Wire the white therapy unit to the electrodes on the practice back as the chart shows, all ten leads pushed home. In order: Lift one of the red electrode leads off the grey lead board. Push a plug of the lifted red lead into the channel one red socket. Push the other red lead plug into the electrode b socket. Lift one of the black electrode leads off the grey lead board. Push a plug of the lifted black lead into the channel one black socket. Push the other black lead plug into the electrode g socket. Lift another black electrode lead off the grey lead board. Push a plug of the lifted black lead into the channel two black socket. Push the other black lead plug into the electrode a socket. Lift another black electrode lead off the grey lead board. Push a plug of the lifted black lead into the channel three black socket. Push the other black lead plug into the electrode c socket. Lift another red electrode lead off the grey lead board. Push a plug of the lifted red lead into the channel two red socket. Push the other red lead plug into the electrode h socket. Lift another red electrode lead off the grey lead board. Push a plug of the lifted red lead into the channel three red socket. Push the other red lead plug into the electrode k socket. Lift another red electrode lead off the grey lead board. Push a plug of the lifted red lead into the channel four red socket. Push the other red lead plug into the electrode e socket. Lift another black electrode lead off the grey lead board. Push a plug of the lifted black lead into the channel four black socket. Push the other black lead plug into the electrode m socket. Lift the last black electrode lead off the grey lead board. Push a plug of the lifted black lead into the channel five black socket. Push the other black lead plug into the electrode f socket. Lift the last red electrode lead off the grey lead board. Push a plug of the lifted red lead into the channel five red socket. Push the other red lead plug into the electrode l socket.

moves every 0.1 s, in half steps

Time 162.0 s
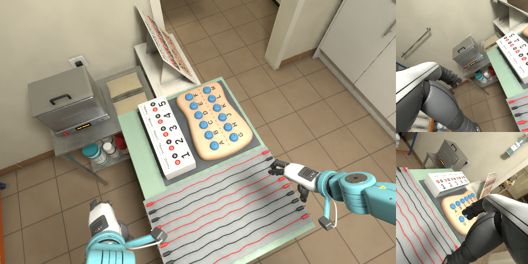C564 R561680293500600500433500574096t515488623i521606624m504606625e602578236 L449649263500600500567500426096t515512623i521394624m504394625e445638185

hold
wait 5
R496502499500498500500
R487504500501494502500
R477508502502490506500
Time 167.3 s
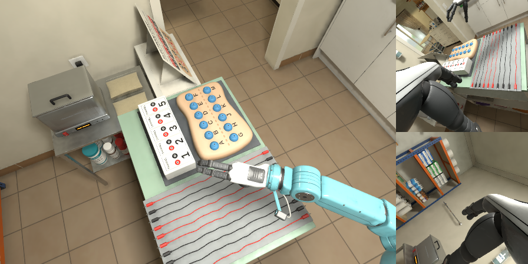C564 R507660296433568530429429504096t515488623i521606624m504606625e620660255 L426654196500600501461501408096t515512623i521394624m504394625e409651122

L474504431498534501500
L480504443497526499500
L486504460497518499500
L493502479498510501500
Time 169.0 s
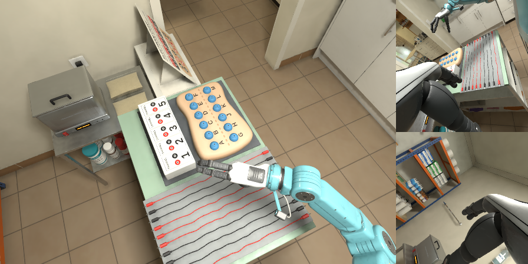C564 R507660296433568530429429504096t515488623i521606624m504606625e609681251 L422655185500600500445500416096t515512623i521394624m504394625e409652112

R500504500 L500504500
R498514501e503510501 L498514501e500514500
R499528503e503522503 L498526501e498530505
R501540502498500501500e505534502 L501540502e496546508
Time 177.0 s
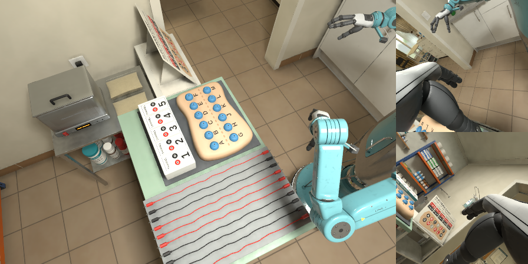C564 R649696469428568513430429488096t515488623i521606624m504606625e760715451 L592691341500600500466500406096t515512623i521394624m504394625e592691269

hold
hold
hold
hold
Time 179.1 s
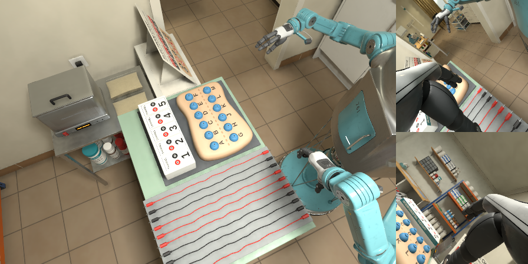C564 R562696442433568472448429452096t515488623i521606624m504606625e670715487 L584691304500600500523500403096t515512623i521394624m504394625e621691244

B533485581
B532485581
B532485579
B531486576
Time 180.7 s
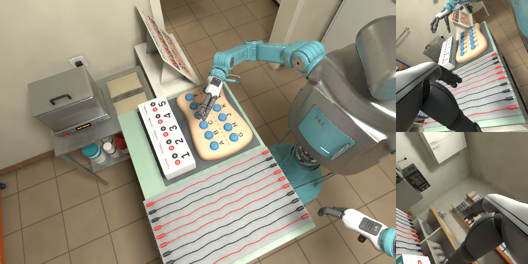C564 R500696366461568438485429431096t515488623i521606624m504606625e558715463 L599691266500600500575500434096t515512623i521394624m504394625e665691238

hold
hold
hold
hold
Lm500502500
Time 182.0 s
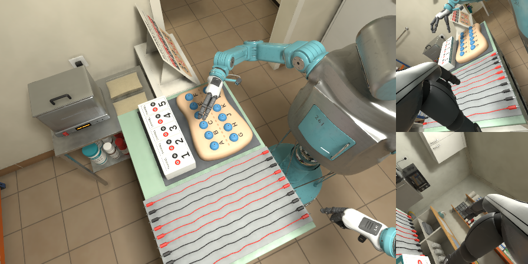C564 R500696366461568438485429431096t515488623i521606624m504606625e559715463 L599691266500600500575500434072t515512623i516395624m506457577e665691238

Rm500498500
Ri498500500m500481499
Ri496500500m500456485
Ri495500500m501444462
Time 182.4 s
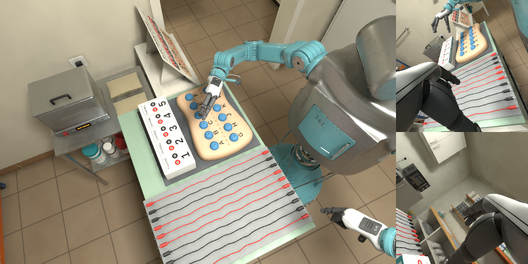C564 R500696366461568438485429431087t515488623i519605624m504575619e559715463 L599691266500600500575500434072t515512623i516395624m506456574e665691238

Ri496500500m502456456
Rm502480467
Rm501495485
Rm501498493
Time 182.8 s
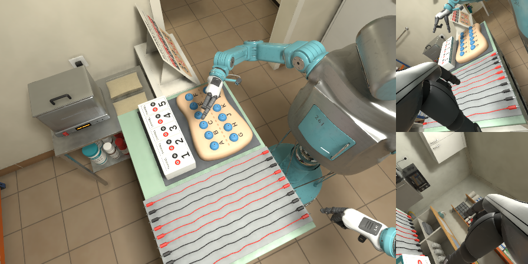C564 R500696366461568438485429431072t515488623i516605624m506544579e559715463 L599691266500600500575500434072t515512623i516395624m506456574e665691238

Rm500500495 Li500503501
L501514502500504500500t500494501i500510501
L503536508500510500500t500489501
L506566511500518500500t500488501i500507500
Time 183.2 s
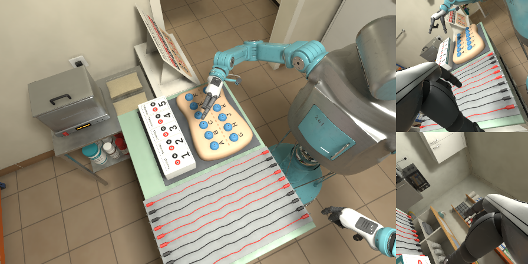C564 R500696366461568438485429431072t515488623i516605624m506544574e559715463 L599696267500600500571500430059t515505624i516404625m506456574e666693239

L508592516500524500500t500494500i500505500
L508606518500528500500t500495500
L509610520500530500500t500494501i500509501m500500499
L509610520500530500500t500498500i500501500m500501500
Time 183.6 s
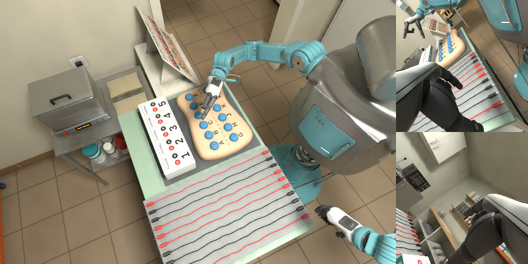C564 R500696366461568438485429431072t515488623i516605624m506544574e559715463 L601719271500600500555500417049t515497625i516411626m506456574e673702242

L509610520500530500500
L508604516500524500500
L506598511500516500500
L502580506500510500500m500499500
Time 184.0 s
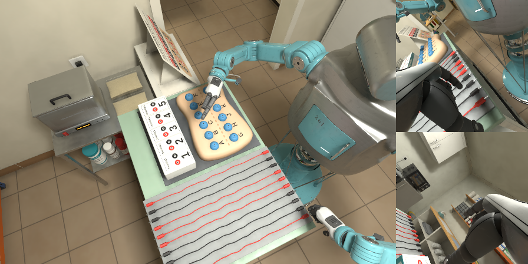C564 R500696366461568438485429431072t515488623i516605624m506544574e559715463 L602741274500600500542500409050t515498624i516409625m506457574e677711247

L501558502
L500532500
L500512500
L500502500
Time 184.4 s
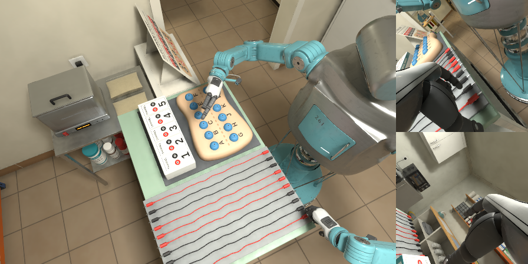C564 R500696366461568438485429431072t515488623i516605624m506544574e559715463 L602747274500600500541500409051t515498624i516409625m506456574e678713248

hold
hold
L500514500
L500536500
L500548500
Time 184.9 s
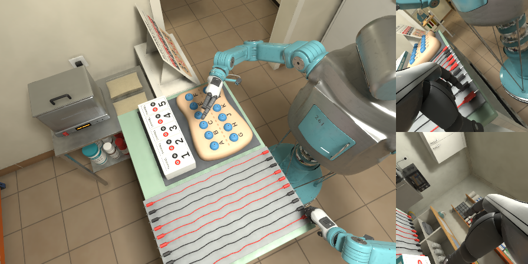C564 R500696366461568438485429431072t515488623i516605624m506544574e559715463 L602752274500600500540500409051t515498624i516409625m506456574e678714249

L500542500
L500528500
L500516500
L502508493
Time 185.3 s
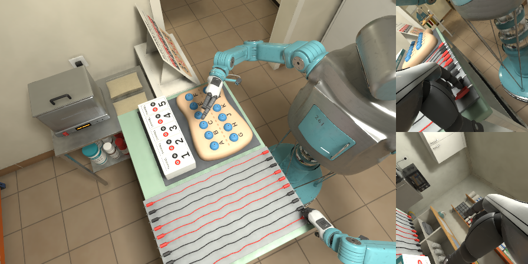C564 R500696366461568438485429431072t515488623i516605624m506544574e559715463 L602757274500600500541500409051t515498624i516409625m506456574e679716251

L507502483
L512500475
L514500472
L508496480
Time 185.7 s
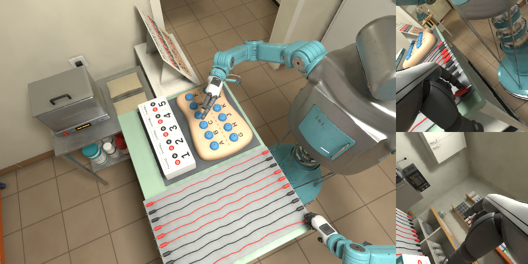C564 R500696366461568438485429431072t515488623i516605624m506544574e559715463 L605757269500600500541500409051t515498624i516408625m506456574e681715250

L501492496
L499492503
hold
hold
L499500503t500499500i500501500
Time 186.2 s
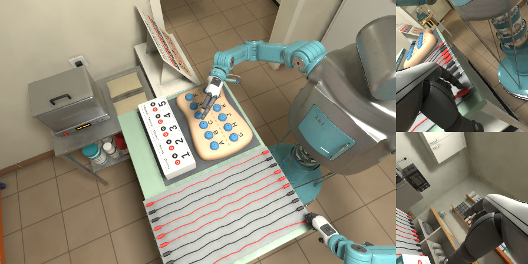C564 R500696366461568438485429431072t515488623i516605624m506544574e559715463 L605756269500600500541500409051t515498624i516408625m506456574e681714250

L497500516500510500500t500496497i500508491
L493500528500522500500t500490490i500513483
L490500533500528500500t500488483i500511483
L492502532500528500500t500491485i501509490
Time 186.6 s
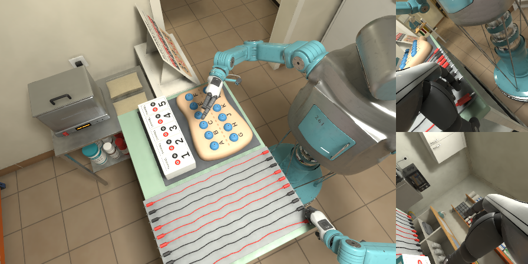C564 R500696366461568438485429431072t515488623i516605624m506544574e559715463 L603756274500600500528500404034t516488616i516422610m506456574e676716250

L496510520500518500500t500490490i501510497
L498520507t501490497i501511500
L501526502t502490499i501505500
L500524500t501492500i500504500
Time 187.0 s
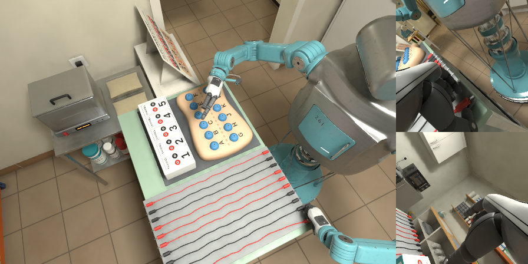C564 R500696366461568438485429431072t515488623i516605624m506544574e559715463 L603760276500600500521500402018t517477607i517432608m506456574e674718251

L500518500t500501499i501502499m500500499
L500510500t499505500i500502500m500501500
L500504500t500501500
Lt501497500
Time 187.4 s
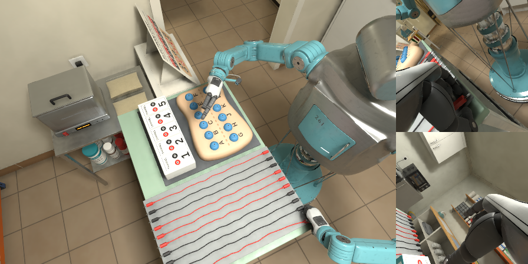C564 R500696366461568438485429431072t515488623i516605624m506544574e559715463 L603762276500600500521500402017t517478607i517434607m506457574e674719252

Lt501496500
Lt500499499i500502500m500499500
Rt500503501i500493502 Lt500496498i501506498m500500497
Rt500508501i500487501 Lt500493497i501508497
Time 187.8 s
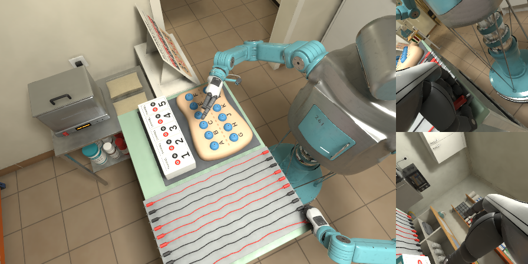C564 R500696366461568438485429431071t515488623i516604624m506544574e559715463 L603762276500600500521500402013t517474606i518435607m506457574e674719252

Rt500511501i500484501 Lt500492498i501509497m500500497
Rt500511501i500488500 Lt501493498i501507498m500500497
Rt500512500i500489500 Lt500503502i499499503m500499503
Rt500512500i500487500 Lt500502502i499499502m500500503
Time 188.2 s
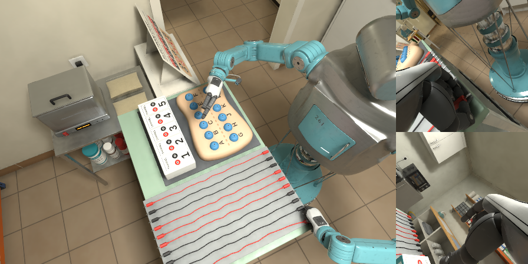C564 R500696366461568438485429431049t515501625i516587625m506544574e559715463 L603762276500600500521500402003t518468604i519442605m506457570e674719252

Rt500511500i500488500 Lt500501501i500499501m500500501
Rt500511500i500488500 Lt500497500i500503499m500500498
Rt500511500i500495500 Lt501496499i501504499m500500497
Rt500510500i500495500 Lt501496499m500500497
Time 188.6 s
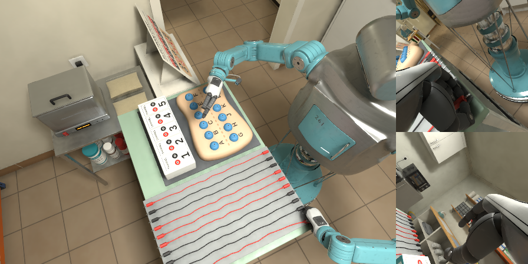C564 R500696366461568438485429431029t515515625i516573625m506544574e559715463 L603762276500600500521500402003t518468606i519442607m506457571e674719252

Rt500509500i500496500 Lt501495499i501505499m500500497
Rt500500499i500495500 Lt500495498m500500497
Rt500505499i500490498m500500498 Lt500495498i500506498
Rt500503500i499500500m500499500 Lt500494498i501506498m500499498
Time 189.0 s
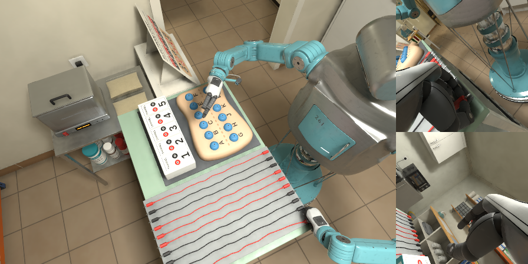C564 R500696366461568438485429431020t515521624i516567625m506544574e559715463 L603762276500600500521500402002t518466606i519443607m506457568e674719252

Rt500506499i500496499m500500499 Li501507497m500499498
Rt500500501i500504501m500500501
Rt500500501i500503500
R504502494t500499501
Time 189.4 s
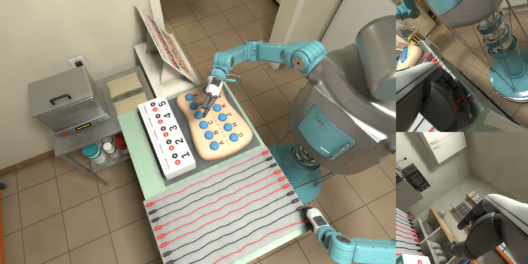C564 R500696366461568438485429431017t515524625i516568625m506544574e559715463 L603762276500600500521500402002t518466606i519443607m506456566e674719252

R511504488503498501500
R518504479506494504500
R526506472508494506500
R535512460511492507500 L500498500
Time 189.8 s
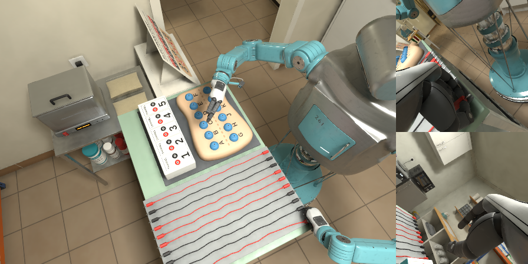C564 R505698361461570440490432427017t515524625i516569625m506544574e557714462 L603762276500600500521500402002t518466606i519443607m506456566e674719252

R541514452511490509500 L500492500
R542514450511488509500 L500484500
R544514449511488509500 L500474500501500502500t501495497i501505497
R545514446512488511500 L493458498500500506500
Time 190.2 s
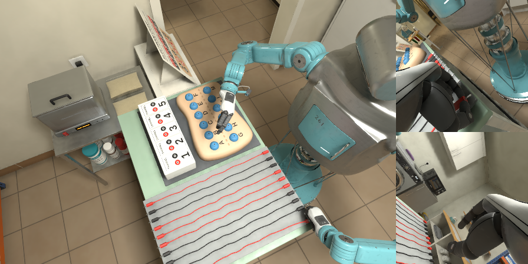C564 R514701350461573444501439421017t515524625i516569625m506544574e552713458 L603757276499600500521500402002t518466606i519443608m506456566e674718251

R545514446514490510500 L489444498498502511500
R543514447514490510500 L482430498496504520500
R544514444511488509500 L475418496497504528500t500493497i501507496
R546514444511488509500 L471410495496504531500
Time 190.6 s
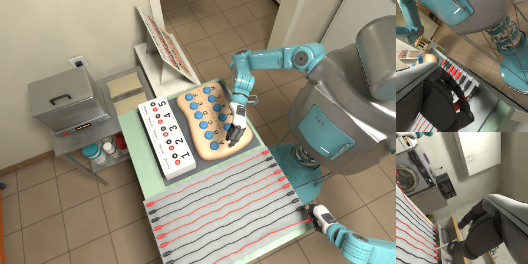C564 R523704339460575447511447416017t515524625i516569625m506544574e545716447 L598741275482598498518501402001t518466606i519443608m506456566e674714248

R547514446514488510500 L471406495496504531500t500492497i502509496m500500499
R547514446514488510500e481520426 L473404495497504533500
R549514447513488508500 L477402493497504533500t500491496i502510495m500499498
R549514447513488508500 L480400492496504531500
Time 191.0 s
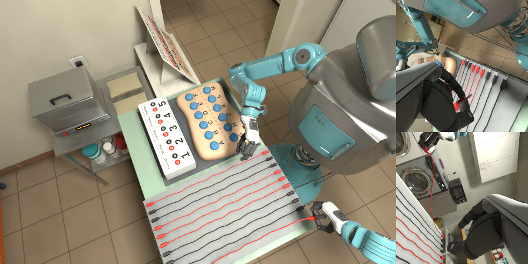C564 R534707327459577452522457412017t515524625i516569625m506544574e541720432 L591720274460591495515502401001t518466606i519444608m506455564e672710246

R549514447512490511500 L482396491497504528500
R552514448512490511500 L482396491497504528500
R553514450513488508500 L482396489497504528500
R553514452513488508500 L483396489497504528500
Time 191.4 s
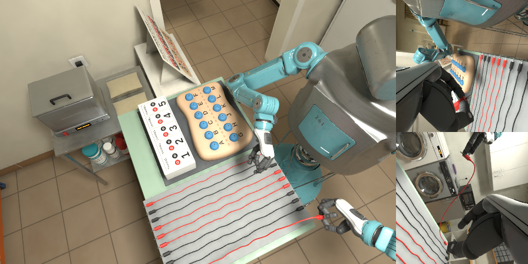C564 R544711316457579456532468411017t515524625i516569625m506544574e539721416 L587697272442581495512502401001t518466606i519444608m506455564e667704243

R551516453513488508500 L483396489495504529500
R551514451512488511500 L483396489495504529500
R551514451512490511500 L482396491497504528500
R551514451513490508500 L482396489497502528500
